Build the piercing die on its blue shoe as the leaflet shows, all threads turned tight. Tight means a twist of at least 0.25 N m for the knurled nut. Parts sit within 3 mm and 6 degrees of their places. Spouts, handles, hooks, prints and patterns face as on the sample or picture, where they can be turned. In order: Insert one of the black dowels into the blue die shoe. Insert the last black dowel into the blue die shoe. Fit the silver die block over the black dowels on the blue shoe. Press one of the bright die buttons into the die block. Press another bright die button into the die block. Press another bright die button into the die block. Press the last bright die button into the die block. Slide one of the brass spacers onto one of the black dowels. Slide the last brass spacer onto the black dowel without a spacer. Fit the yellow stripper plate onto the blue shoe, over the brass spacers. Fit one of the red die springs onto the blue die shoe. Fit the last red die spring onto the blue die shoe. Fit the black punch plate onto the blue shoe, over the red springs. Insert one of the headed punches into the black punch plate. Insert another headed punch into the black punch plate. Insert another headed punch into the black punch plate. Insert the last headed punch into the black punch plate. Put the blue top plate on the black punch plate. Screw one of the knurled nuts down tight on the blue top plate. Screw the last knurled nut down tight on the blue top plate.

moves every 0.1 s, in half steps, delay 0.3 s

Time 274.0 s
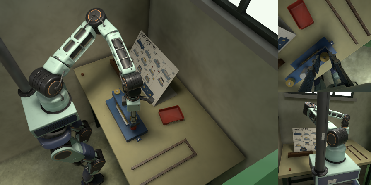C553 R497733389501600500487500401035e457648466

R500500500500558500500
R500500500500522500500
hold
hold
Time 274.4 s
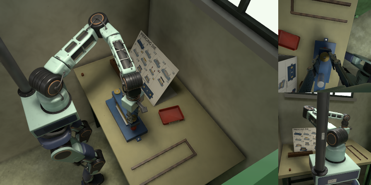C553 R497733389501600500431500427035e459655468

R500500500500500500512
hold
hold
hold
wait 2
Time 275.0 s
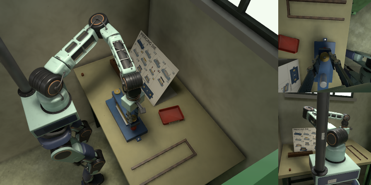C553 R497733389501600500430500429036e459655468

R500500500500492500500
R500500500500454500500
R500500500500416500500e495474494
R498500499500396500500
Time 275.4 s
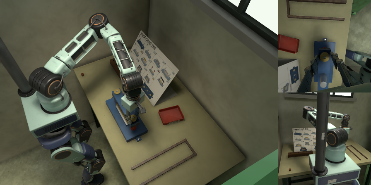C553 R497733389501600500432500427047e459654468

R500500500500392500500e494470491
R500500500500390500500
R500500500500392500500e492468490
R500498500500392500500
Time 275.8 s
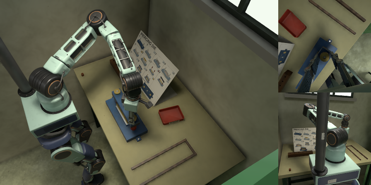C553 R497733389501600500496500400047e457648466

R500498500500394500500
R500500500500392500500e490462483
R500500500500394500500
R500500500500394500500e489462480
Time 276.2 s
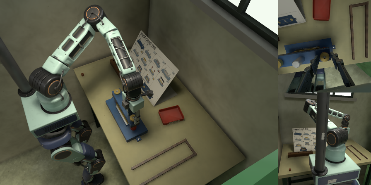C553 R497733389500600500571500430047e455639462

R500500500500390500500
R499500502500392500500e487460476
R500498500500394500500
R500500500500394500500e489460470
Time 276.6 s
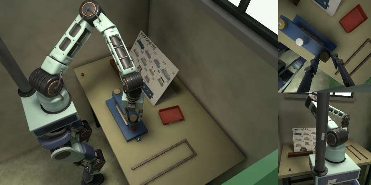C553 R497733389500600500600500505047e453630457

R500500500500394500500
R500500500500394500500e487460466
R500500500500392500500
R500500500500392500500e487462459
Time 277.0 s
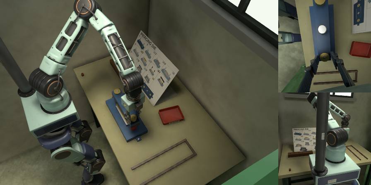C553 R497733389500600500565500576047e451621450

R500498500500392500500
R498500499500392500500e487466456
R500500500500392500500
R500500500500392500500
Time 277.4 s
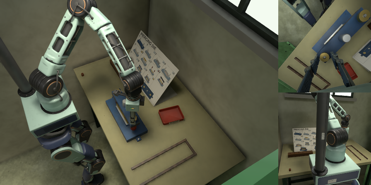C553 R497733389500600500488500599047e448613441

R500498500500402500500e489476460
R500498500500440500500
R502500501500478500500
R500500500
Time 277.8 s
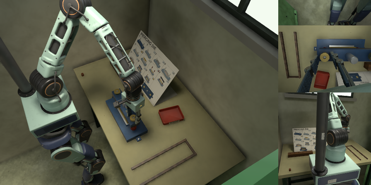C553 R497733389500600500421500561047e445606431

R499500502500502500460
R499500502500502500460
R500500500500500500460
R498500499500500500464
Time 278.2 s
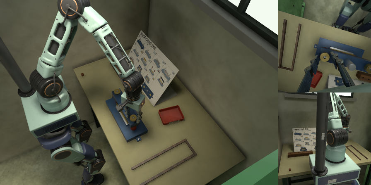C553 R497733389500600500415500553044e445606430

hold
hold
R498500499500508500500
R498502499500542500500
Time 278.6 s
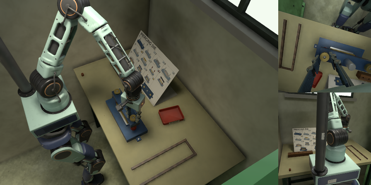C553 R497733389500600500415500553036e445606430

R498502499500580500500e511522537
R498502499500598500500
R498502499500600500500e514532546
R498502499500602500500
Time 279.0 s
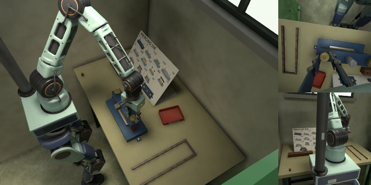C553 R497733389500600500436500577036e446608434

R498502499500602500500
R498502499500602500500e515538545
R498502499500602500500
R499502502500600500500e514542539
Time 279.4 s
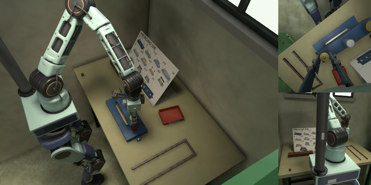C553 R497733389500600500507500600036e448614443

R499502502500602500500
R499502502500602500500e513542531
R499502502502598501500
R499502502500600500500e514544529
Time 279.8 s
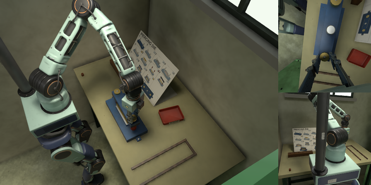C553 R497733389500600499575500566036e451623452

R499502502500600500500
R499502502500602500500e513542524
R499502502500602500500
R499502502500600500500e511540520
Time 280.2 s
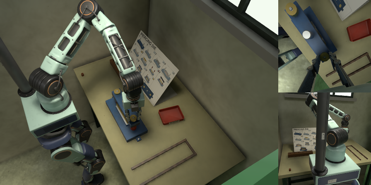C553 R497733389500600500600500497036e454632458

R500502500500600500500
R500502500500600500500e508538516
R500502500500600500500
R500502500500600500500e507536515
